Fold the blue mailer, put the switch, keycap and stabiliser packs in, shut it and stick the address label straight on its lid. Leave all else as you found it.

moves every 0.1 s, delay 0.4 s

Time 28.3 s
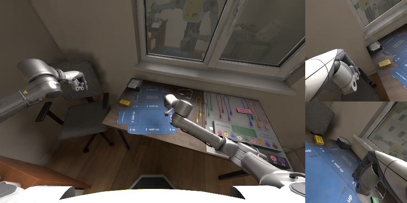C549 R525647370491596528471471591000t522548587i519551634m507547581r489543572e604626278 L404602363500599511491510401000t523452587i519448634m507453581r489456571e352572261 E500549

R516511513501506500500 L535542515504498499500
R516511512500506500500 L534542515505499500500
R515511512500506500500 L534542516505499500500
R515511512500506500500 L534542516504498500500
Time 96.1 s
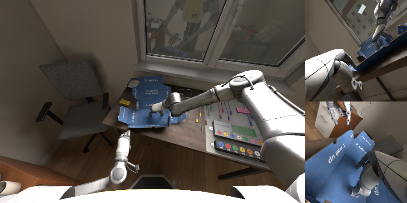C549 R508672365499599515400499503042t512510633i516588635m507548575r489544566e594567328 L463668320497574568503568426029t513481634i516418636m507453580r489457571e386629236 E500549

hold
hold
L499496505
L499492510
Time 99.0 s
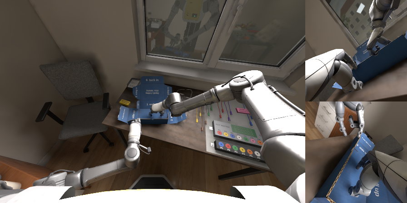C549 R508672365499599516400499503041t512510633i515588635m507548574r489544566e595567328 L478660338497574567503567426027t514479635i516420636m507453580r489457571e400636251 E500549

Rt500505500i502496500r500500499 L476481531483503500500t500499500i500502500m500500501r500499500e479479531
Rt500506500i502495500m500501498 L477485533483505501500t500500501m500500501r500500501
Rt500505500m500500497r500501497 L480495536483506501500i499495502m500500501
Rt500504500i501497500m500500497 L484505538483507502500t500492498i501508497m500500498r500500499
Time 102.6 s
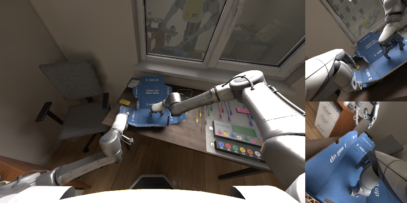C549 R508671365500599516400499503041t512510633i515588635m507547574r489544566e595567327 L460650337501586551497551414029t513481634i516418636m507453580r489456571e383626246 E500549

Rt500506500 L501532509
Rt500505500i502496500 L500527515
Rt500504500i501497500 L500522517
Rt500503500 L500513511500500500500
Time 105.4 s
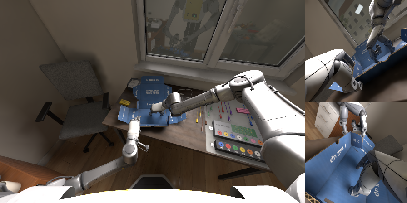C549 R508671365499599516400499503040t512511634i515588635m507547577r489544569e595567328 L477662342499575566500566425029t513481634i515418635m507453580r489456571e402638246 E500549

L507503500501501500500
Rt500502501i501499501m500500501r500500501 L510502499t501496500i500506500
Rr500500502 L511502498t501495500i500503500
Rt500501501m500500502 L510502497t501495500i500500499
Rt500502500 L509502497t500496499i500505499
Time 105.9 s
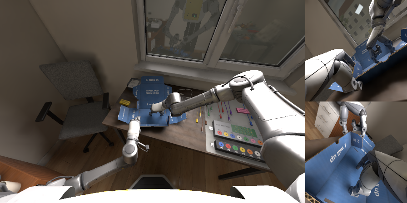C549 R508672365499599516400499503041t512510633i515588635m507547574r489544566e595567328 L477662342500575566500566425028t514480634i516419636m507453580r489456571e402638246 E500549

Rt500505500i502497500m500501500 L508502498t500492498i501511498m500500497r500500497
Rt500506500i502496500m500500498r500500498 L507502498t500493498
Rt500505500m500500497 L505502497t500493498i501508498m500500496r500500497
Rt500504500i501497500r500501498 L505502497t500493499i500505499m500500497r500500497
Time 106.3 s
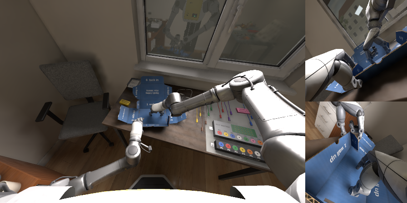C549 R508671365499599516400499503040t512511634i515588635m507547576r489544567e595567328 L481663342500574567500567426020t514475634i516423636m507453580r489456571e405640246 E500549

Rt500503500 L504502497t500494499m500500497r500500497
Ri501498500 L504502497t499495499i500503500m500500497r500500497
Rt500502500i501499500m500500501r500499501 L503502497t500495499i501505499m500500497r500499497
Rm500500502r500499502 L503502498t499495499i501506499m500500497r500499497
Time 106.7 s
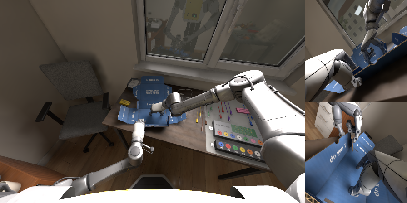C549 R508671365499599516400499503040t512511634i515588635m507547574r489544566e595567328 L484664341500574567500567426010t515469633i517432634m507453577r489456569e408640246 E500549

L502502498t499495499i501506499m500500497r500499497
Rt500501501i501500501m500500502r500500502 Lt499495499m500500497r500499497
Rm500500502r500500502 Lt499495499i500505499m500499498
Rm500500502 Lt499495499m500499498r500499499
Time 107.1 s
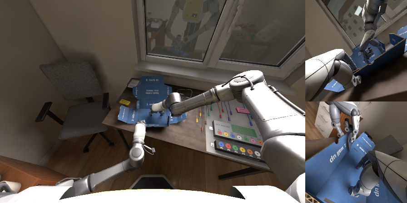C549 R508671365499599516400499503041t512511633i515588635m507547573r489545565e595567328 L486665340500574567500567426004t516464632i517434634m507453573r489456565e409641245 E500549

Rt500502500i501499500 Lt499494499i501506499m500499499r500499499
Rt500504500i502497500m500500499r500500499 Lt499494499m500499499
Rt500505500i502496500m500500497r500500498 Lt499495499i501505499
Rt500505500r500500497 L500499500501499500500t500499499i500501499
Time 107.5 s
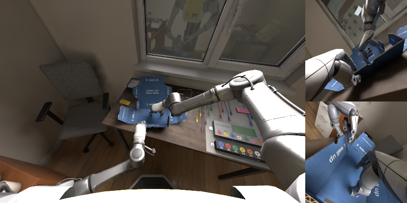C549 R508671365499599516400499503040t512511634i515588635m507547577r489544568e595567328 L486666339500574567500567426000t517461632i517438634m507452569r489454561e409641245 E500549

Rt500504500i501497500m500500498 L500498500t500500499i500500499m500501501r500501501
Rt500503500i501498500 L499495499501500500500t500501500i500499500e497498503
L497491498i500499500
Rt500502500i501499500m500500501r500500501 L495487495t500501500i500498500
Rt500501501m500500502r500500502 L495484491t500502500i500497500
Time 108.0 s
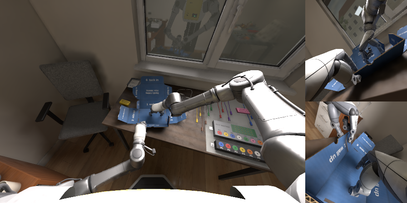C549 R508671365499599516400499503040t512511634i515588635m507547575r489544567e595567328 L486665339500574567500567426001t517462633i518438634m507451568r489454560e409641245 E500549

L495482488t499503499i499496500
Ri501500501m500500502r500500502 L494481488500501501500i499496500
Rt500502500i501499500 L492480496497506503500m500500502r500500501
Rt500504500i501497500 L490479506493512506500t500503501i500496501m500500504r500501505e470485518
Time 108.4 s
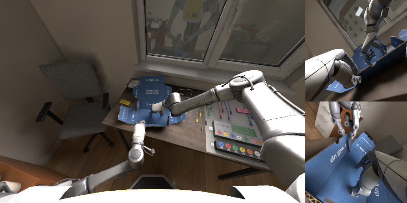C549 R508672365499599516400499503041t512511633i515588635m507547574r489544566e594567328 L485661337500573568500568427005t516465633i518436634m507452569r489455561e408641244 E500549

Rt500505500i502495500m500500498r500500498 L489479511492515507500t499503501r500501506e464478528
Rt500505500i502495500m500500497r500500497 L489479512491516507500t499503502i499497501m500501508r500501506e463474532
Rt500504500i501496500 L490481512491516507500r500501505e464471534
Ri501497500r500501499 L491484513492516507500t500501500m499500505r500501504e466467537
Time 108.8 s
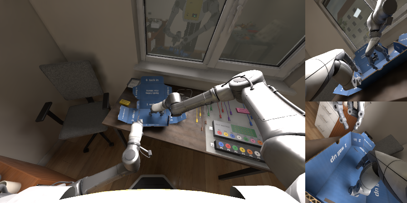C549 R508672365500599516400499503040t512511634i515589635m507547577r489544568e594567328 L482653335502575566494566425010t516468632i517431634m507453570r489455562e403639242 E500549

Rt500503501i501498501 L492488516492516507500t500501500i500499500m499500502
Rm500500501r500500501 L494491518491517507500m500499502
Rt500502501i501499501 L496495519491517507500
Rt500503500i501498500 L496497520492516507500
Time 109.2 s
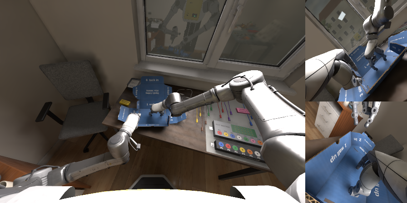C549 R508672365500599516400499503041t512510633i515588635m507547574r489544566e595567328 L478646338507583556472555421015t515471634i516427635m507454577r489456569e388629254 E500549

Rt500506500i501496500 L496498520492516507500
Rt500507500i502495500m500500498r500501498 L497499520491516507500
Rt500506500i502496500 L497499521491516507500
Rt500505500 L497499521491517507500
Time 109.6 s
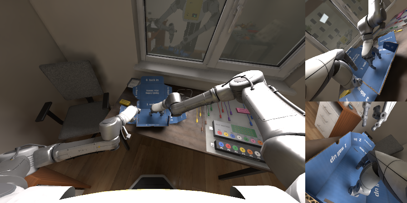C549 R508671365500599516400499503041t512510634i515588635m507547575r489544566e595567327 L475643346510590542446540426017t515472634i516426635m507453580r489457571e376612271 E500549

Rt500504500i501497500 L497499521491517507500
Rt500504500i501498500 L498499521491516507500
Rt500503500m500500501r500499501 L498501521491516508500
Ri501499500m500500502r500499502 L500504522491516508500
